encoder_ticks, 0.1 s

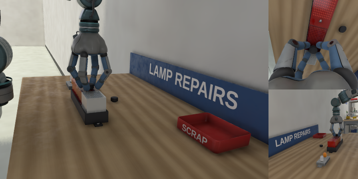R joints 38 -36 -7 123 0 64 28, 465 -111 950, 0 0 -100, 87 -49 0, 35, tips 0 -27 157, 27 0 157, 0 27 157, -27 0 157. Torso joints 528. Base. Camera 340 -815 1130, 36 90 -27, 93 -36 5
2482,1634,1963,3452,2046,2776,2362,35,0,-27,157,27,0,157,0,27,157,-27,0,157,528,0,0,2048

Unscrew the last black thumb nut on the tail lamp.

2427,1716,1944,3470,2048,2777,2686,34,0,-27,157,26,0,157,0,27,157,-27,0,157,528,0,0,2048
